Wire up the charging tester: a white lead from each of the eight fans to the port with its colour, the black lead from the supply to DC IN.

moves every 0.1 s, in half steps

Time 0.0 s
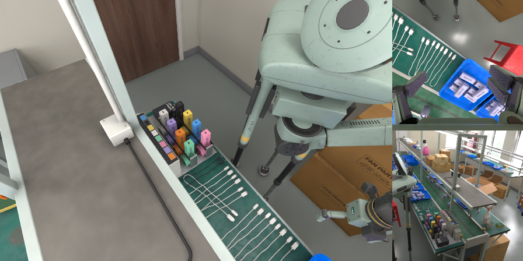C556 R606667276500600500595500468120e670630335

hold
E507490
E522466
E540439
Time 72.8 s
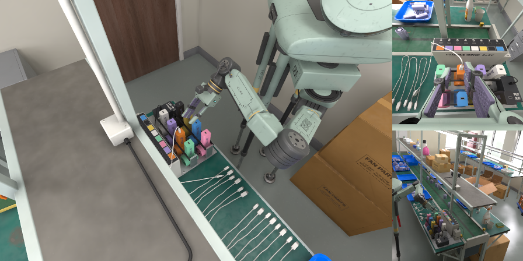C556 R496672382440571462444497583028e566637323

R563448444512514476500e587496443
R568470428514514475500e607498439
R574490421513514473500
R574516421514514472500e607530446
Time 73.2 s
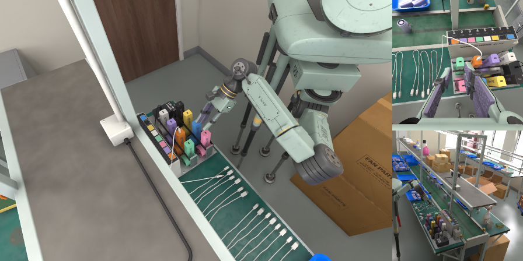C556 R510666367451583475453498588028e586638311

R569538425514514472500e609528455
R564560431512514472500e592544463
R555578440512514472500
R545592450510514470500
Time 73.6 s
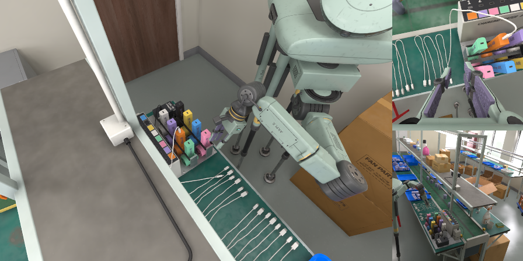C556 R523680354466593488462498592028e605648303

R538600457509514471500
R532604466509514471500
R526606471509514471500e514560492
R521608475507514472500e504558495
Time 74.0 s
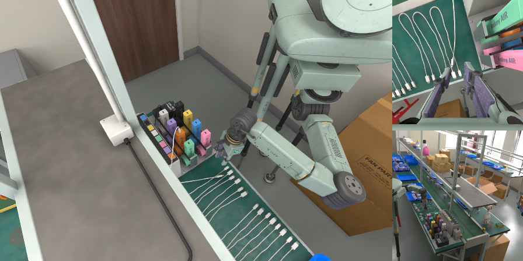C556 R529701347485599497471499596028e611661300

R517606480506512474500e498550497
R514600485503510478500
R507586490503508483500
R504552495
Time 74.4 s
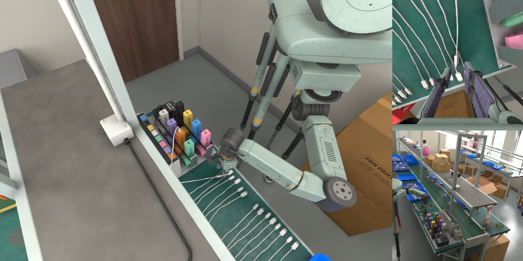C556 R531721344500600500478500598028e610670300

hold
R501500502
hold
R497502500
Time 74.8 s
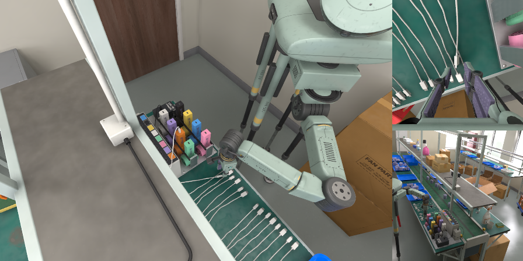C556 R531722344500600500478500598028e610671300

R485512493
R473524487
R471530487
R477530489
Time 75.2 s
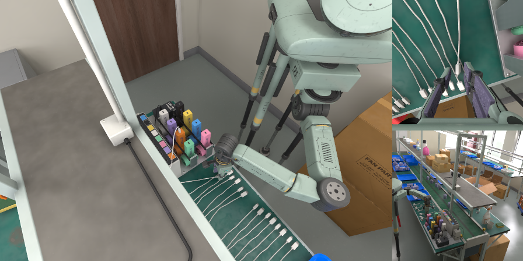C556 R527727342500600500478500598028e607673301

R486530491
R492526493500502500500
R497516492
R502506489
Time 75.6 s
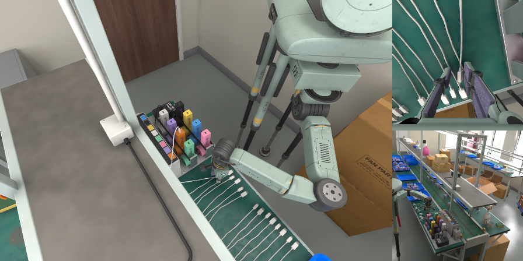C556 R525731340500600500479500598028e606675301

R504502485
R505498486500500500492
R508490497
R512480506e504494499
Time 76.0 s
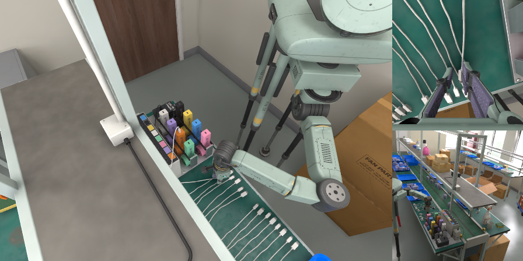C556 R527730339500600500479500598020e608675301

R514472512e504494499
R512474513
R509484509
hold
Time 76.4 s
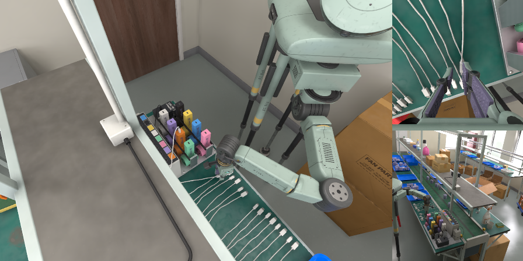C556 R529726341500600500479500598020e609673300

hold
hold
R494504509500500500509
R490508517
R490514520
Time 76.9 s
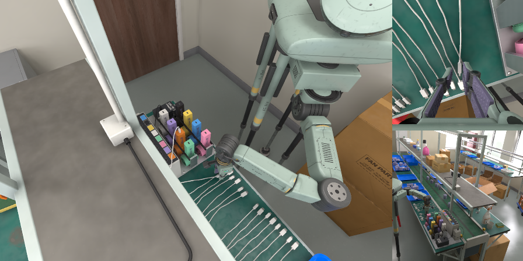C556 R528726342500600500479500598025e608674301

R492516513
R494522509
R496524505
R499516508
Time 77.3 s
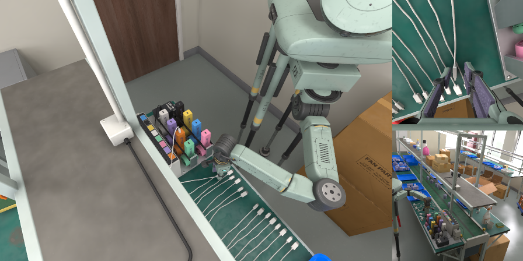C556 R527731344500600500479500598029e606676301

R497506512
R496500518
R497498517500500500491
R506488508
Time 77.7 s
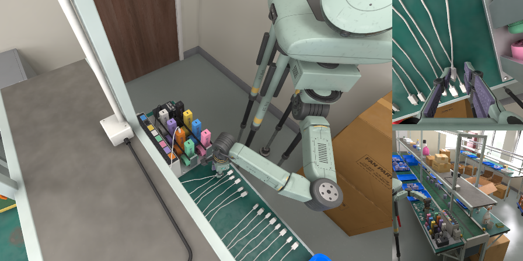C556 R526731347500600500479500598027e604676301

R516474498
R521464492
R521466492
R514480495
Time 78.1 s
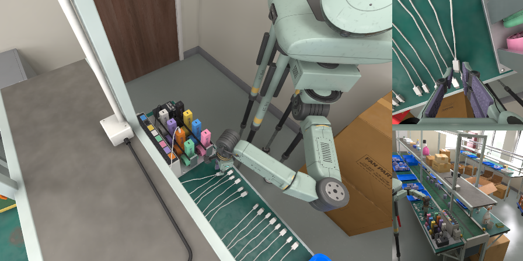C556 R530725346500600500479500598020e607673301

hold
hold
hold
hold
R484512495500494500503
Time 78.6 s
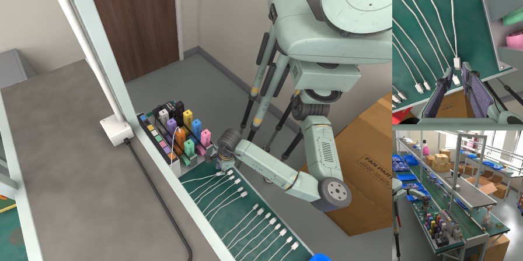C556 R530724346500600500479500598020e608672300

R469526491500488500500
R469532491500488500500
R481528494500492500500
R492522496
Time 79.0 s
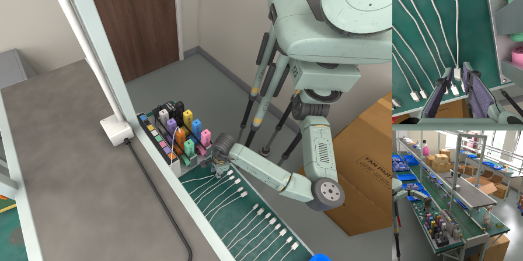C556 R525730345500600500472500596023e604674301

R497518500
R500516500
R500512500
R500506500e503512500
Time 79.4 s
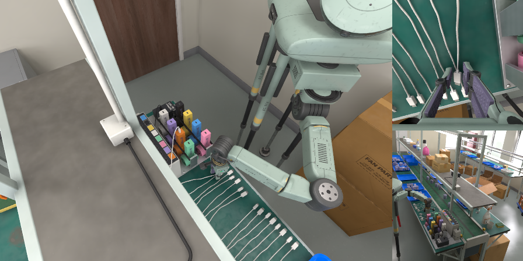C556 R525733345500600500471500596023e604676301

hold
hold
R500500500500500500477
hold
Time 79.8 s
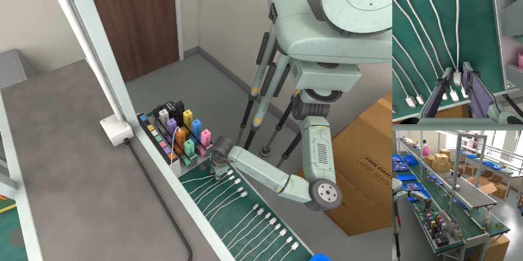C556 R525733345500600500471500596023e604677301

hold
hold
hold
hold
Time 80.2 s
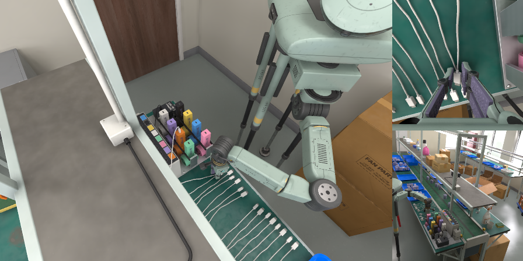C556 R525733345500600500471500596017e604677301

hold
hold
hold
hold
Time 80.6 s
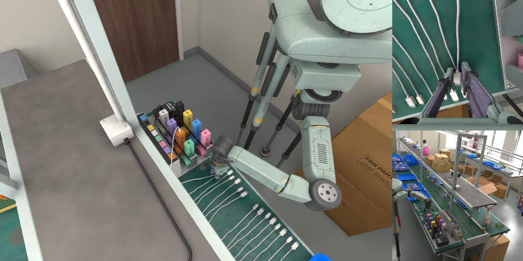C556 R525733345500600500471500596016e604677301

R496454498498498504500
R494406495497496510500
R489382491495494514500
R485384486495492516500
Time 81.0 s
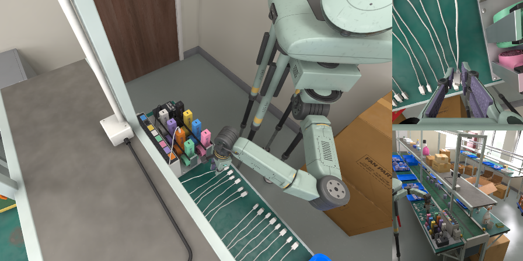C556 R523715343493600497468500595016e605670301

R477384482493490518500
R476388481494490519500e506452501
R473388480493492520500e498456504
R471390481493492520500
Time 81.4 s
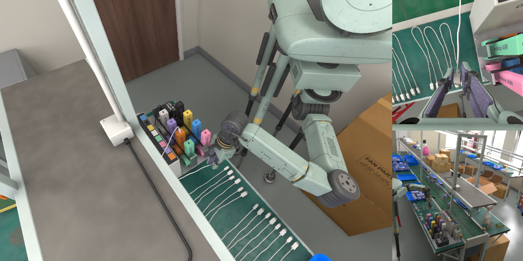C556 R518691339479597492463500593016e606659301

R464390484491490521500
R457396489490490520500
R444406499490490520500
R431420511490490520500
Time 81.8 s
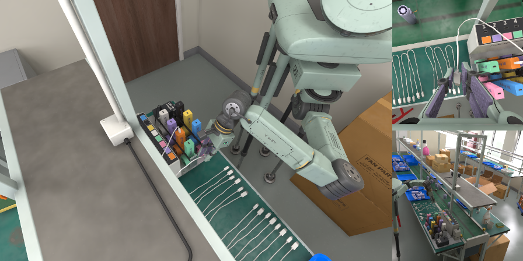C556 R508671338467593483456500590016e602647304

R416440524490490520500e437462526
R406460537488490521500
R400484546488492521500
R397498548488492521500
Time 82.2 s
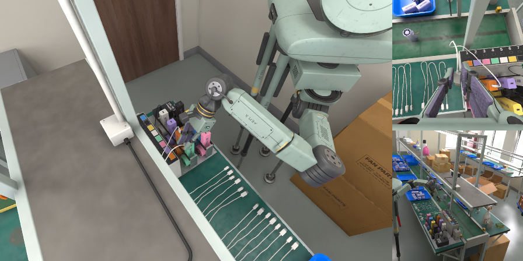C556 R488663346456586474450501587016e587639310

R396514544488492521500
R394524538488490521500
R393534526488492521500e424516541
R396542514489492518500
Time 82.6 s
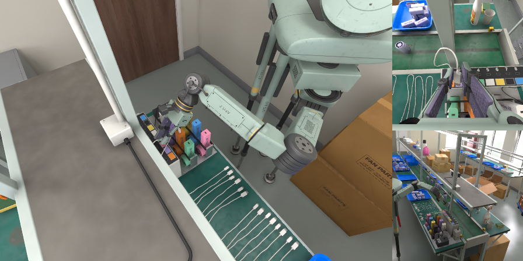C556 R466668353447577464444500583016e571638319

R404556501492494516500
R414564494492496513500
R431574491
R452572493498500504500
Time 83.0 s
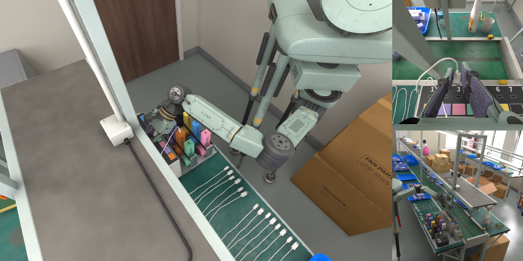C556 R450681352443571459442500581016e560645326

R475550493
hold
R502504499500500500500
hold
